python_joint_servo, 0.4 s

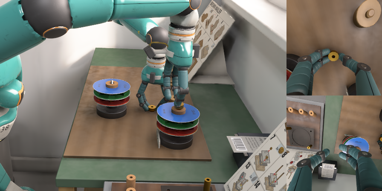R joints 150 44 -113 62 -50 87 114, 609 -94 197, 0 0 -100, -29 96 0, 23, tips 0 -20 146, 12 20 146, -12 19 146. L joints 116 65 -84 96 -82 83 43, 550 185 27, -1 0 -100, 98 -21 -1, 21, tips 0 19 146, 12 -19 147, -12 -18 147. Torso joints 352. Base. Camera 571 -882 567, -5 90 -43, 100 7 5
right.servo_j([2.620, 0.762, -1.972, 1.089, -0.877, 1.518, 1.982])
right.gripper.move(0.023)
right.move_thumb(0.000, -0.020, 0.146)
right.move_index(0.012, 0.020, 0.146)
right.move_middle(-0.012, 0.019, 0.146)
left.servo_j([2.030, 1.141, -1.460, 1.671, -1.428, 1.441, 0.758])
left.gripper.move(0.021)
left.move_thumb(0.000, 0.019, 0.146)
left.move_index(0.012, -0.019, 0.147)
left.move_middle(-0.012, -0.018, 0.147)
torso.move(0.352)
base.move(0.000, 0.000, 0.000)

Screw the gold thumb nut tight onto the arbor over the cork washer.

right.servo_j([2.621, 0.763, -1.972, 1.091, -0.877, 1.518, 1.982])
right.move_index(0.012, 0.020, 0.147)
left.servo_j([2.047, 1.146, -1.449, 1.670, -1.413, 1.464, 0.756])
left.gripper.move(0.003)
left.move_thumb(0.000, 0.011, 0.143)
left.move_index(0.012, -0.013, 0.144)
left.move_middle(-0.012, -0.012, 0.145)
